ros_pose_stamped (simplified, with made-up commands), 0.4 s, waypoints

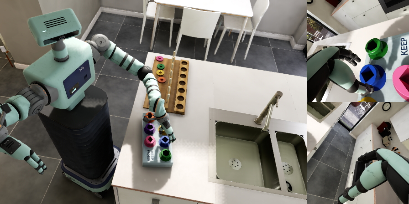R 314 -466 503, 0 0 -100, 100 0 0, 81, tips 13 -10 103, 18 89 104, 3 90 105. L 573 40 109, 0 0 -100, -96 28 0, 59, tips 13 -3 105, 20 -75 105, 5 -75 106. Base. Camera 728 -578 1160, -24 59 -77, 89 46 8
right_pose: {position: {x: 0.3138, y: -0.4664, z: 0.5026}, orientation: {x: -0.707, y: -0.708, z: -0.002, w: 0.000}}
right_gripper: {position: 0.0806}
right_thumb: {thumb_x: 0.0126, thumb_y: -0.0103, thumb_z: 0.1033}
right_index: {index_x: 0.0178, index_y: 0.0890, index_z: 0.1043}
right_middle: {middle_x: 0.0034, middle_y: 0.0896, middle_z: 0.1053}
left_pose: {position: {x: 0.5733, y: 0.0403, z: 0.1090}, orientation: {x: -0.600, y: 0.800, z: -0.001, w: 0.000}}
left_gripper: {position: 0.0588}
left_thumb: {thumb_x: 0.0126, thumb_y: -0.0035, thumb_z: 0.1046}
left_index: {index_x: 0.0200, index_y: -0.0747, index_z: 0.1055}
left_middle: {middle_x: 0.0050, middle_y: -0.0751, middle_z: 0.1057}
base: {forward: 0.0000, left: 0.0000, turn_left: 0.000}

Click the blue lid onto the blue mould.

right_pose: {position: {x: 0.3134, y: -0.4662, z: 0.5027}, orientation: {x: -0.707, y: -0.708, z: -0.002, w: 0.000}}
left_pose: {position: {x: 0.5287, y: 0.0983, z: 0.1571}, orientation: {x: -0.596, y: 0.803, z: -0.001, w: 0.001}}
left_thumb: {thumb_x: 0.0127, thumb_y: -0.0036, thumb_z: 0.1046}
left_index: {index_x: 0.0200, index_y: -0.0751, index_z: 0.1054}
left_middle: {middle_x: 0.0049, middle_y: -0.0750, middle_z: 0.1057}
base: {forward: -0.0001, left: -0.0001, turn_left: 0.000}
